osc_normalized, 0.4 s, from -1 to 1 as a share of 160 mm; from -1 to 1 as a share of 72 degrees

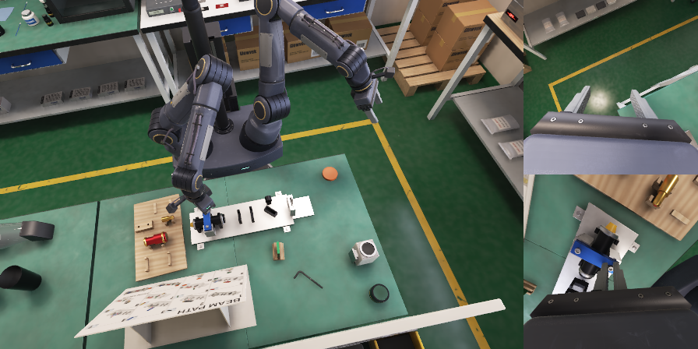R 365 -106 87, 0 0 -100, -81 -58 0, 8. L 203 541 254, 21 50 -84, 87 -50 -8, 74. Base. Camera 820 74 1049, -50 4 -87, 18 98 -6

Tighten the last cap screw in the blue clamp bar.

[-0.002, 0.005, -0.001, -0.001, 0.000, -0.650, 1.00, 0.000, 0.000, 0.000, 0.000, 0.000, 0.000, -0.35, 0.000, 0.000, 0.000]
